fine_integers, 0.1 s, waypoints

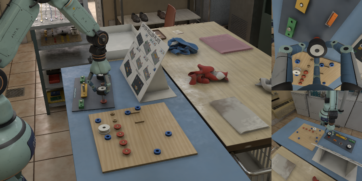R 433 217 945, 0 1 -100, 99 -14 -1, 51, tips 0 -33 146, 30 17 146, -29 17 146. Base. Camera 260 -1212 1685, 20 86 -47, 97 -25 -4
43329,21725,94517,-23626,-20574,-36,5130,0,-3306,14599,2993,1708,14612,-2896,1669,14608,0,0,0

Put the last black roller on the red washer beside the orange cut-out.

43232,21700,94217,-23627,-20574,-37,3696,0,-1550,13983,861,350,13710,-733,442,13694,-6,-2,2
